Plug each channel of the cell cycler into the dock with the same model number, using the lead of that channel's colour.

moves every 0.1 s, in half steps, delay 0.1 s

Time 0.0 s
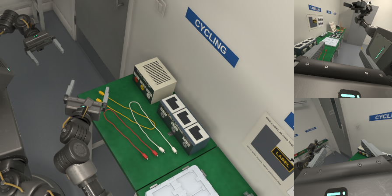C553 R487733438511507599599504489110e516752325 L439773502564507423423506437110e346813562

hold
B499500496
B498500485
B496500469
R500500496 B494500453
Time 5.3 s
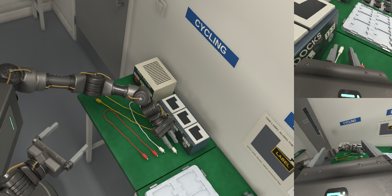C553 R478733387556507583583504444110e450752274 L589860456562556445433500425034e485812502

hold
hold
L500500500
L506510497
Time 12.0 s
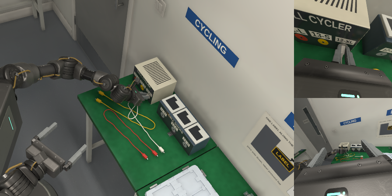C553 R477733386556507583583504444110e450752274 L556860529569557544554500416013e450829539

hold
L517500510
L510500505
R508502503 L504500500
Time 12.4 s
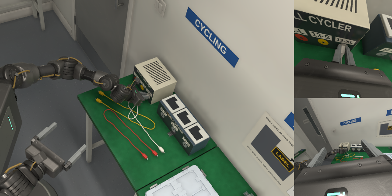C553 R477733387556507583583504444110e450752274 L556860529569557544554501416013e450829539

L500500500
L498500500
R500500500
L500500498
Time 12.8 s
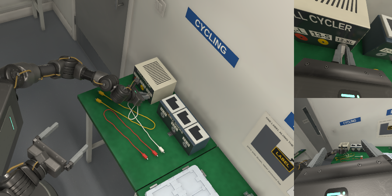C553 R478733387556507583582504444110e450752274 L556860529570556545554500416013e449829540

hold
hold
L500500498500500500521
hold
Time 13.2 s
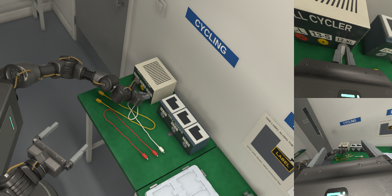C553 R478733387556507583582504444110e450752274 L556860529570556545554500416013e449828540

hold
hold
hold
hold
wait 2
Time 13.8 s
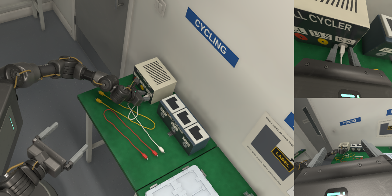C553 R478733387556507583583504444110e450752274 L556860529570556545554500416034e449829540

L495480493500504500500
L489460487500508500500
L489448471500520500500
L493448455500530500500
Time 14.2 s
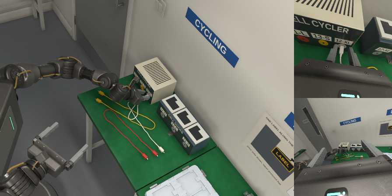C553 R478733387556507583583504444110e450752274 L554856527571556542551500414034e449829540

L502456440500538500500
L509468431500540500500e507504491
L516478425500540500500
L518488423500538500500
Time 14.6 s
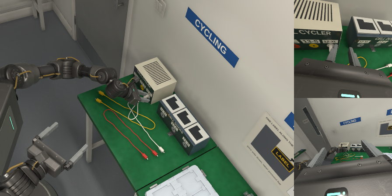C553 R478733387556507583583504444110e450752274 L555848515580556523528500404034e448830539

L520492424500540500500
L520496422500540500500
L520498422500540500500
L522502424500540500500
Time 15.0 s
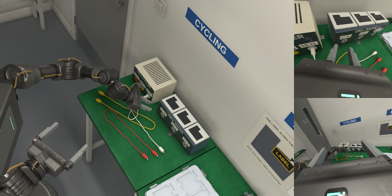C553 R478733387556507583583504444110e450752274 L559846500583556502502500400034e451830537

L522502424500540500500
L522506424498540500500
L524506426498538500500
L524510424500540500500
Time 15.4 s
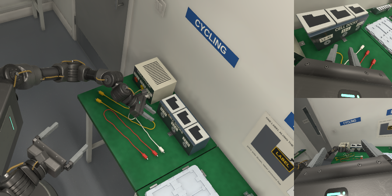C553 R478733387556507583582504444110e450752274 L563847486580556480476500403034e456829534

L524512424500540500500e536498463
L524516426500540500500e536498460
L524518428500540500500
L523522430500538500500
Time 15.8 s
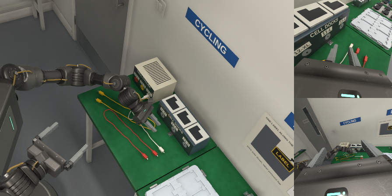C553 R478733387556507583582504444110e450752274 L568850471572556459451500413034e463828527

L523530432498540500500
L522538438498538500500
L518538458500530500500
L512534477500520500500
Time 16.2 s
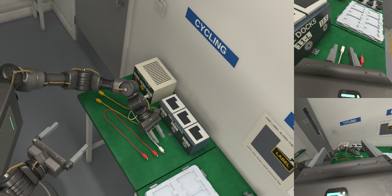C553 R478733387556507583582504444110e450752274 L572856458559556442430500429034e472825518

L505520492
L500508498500504500500
hold
hold
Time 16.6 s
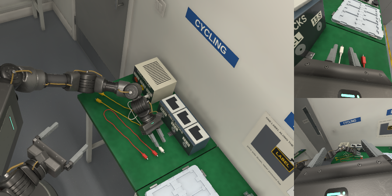C553 R478733387556507583583504444110e450752274 L573860456555556438425500434034e475823514

hold
L505512494
L511524487
L514534483
L512538485
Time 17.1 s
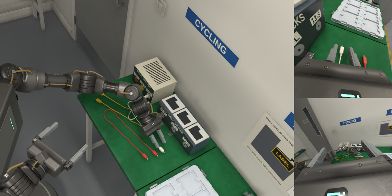C553 R478733387556507583583504444110e450752274 L574862455555556438425500434034e476823512

L507532493
L502524498
hold
hold
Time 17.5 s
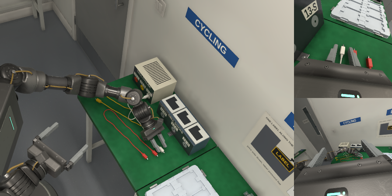C553 R478733387556507583582504444110e450752274 L576868453555556438425500434034e477824508

hold
hold
L500500500500500500466
hold
hold
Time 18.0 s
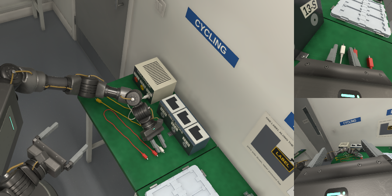C553 R478733387556507583583504444110e450752274 L576869453555556438425500434034e477824508

hold
hold
hold
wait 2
L500484500500496500500
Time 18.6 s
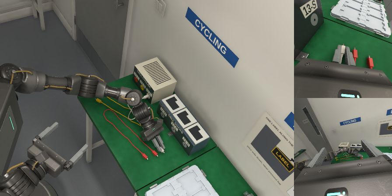C553 R478733387556507583583504444110e450752274 L576869453555556438425500434013e477824508

L500468502500490500500
L497458510500478500500
L494458517500468500500
L491462529500462498500
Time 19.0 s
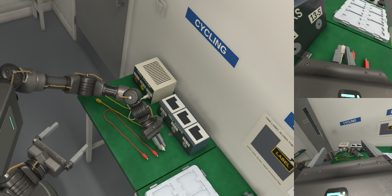C553 R478733387556507583583504444110e450752274 L576863454561556444432500427013e475826511

L490468535500460498500e464534522
L490476541500460500500
L490482541498460500500
L490486543500462498500
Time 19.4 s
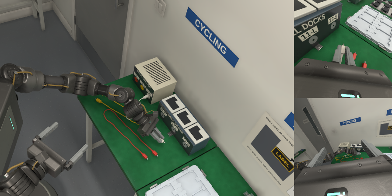C553 R478733387556507583583504444110e450752274 L574857461574556462454500411013e468832516

L485490545500462498500
L487490547500462500500
L487492545500460500500
L489494545500460500500
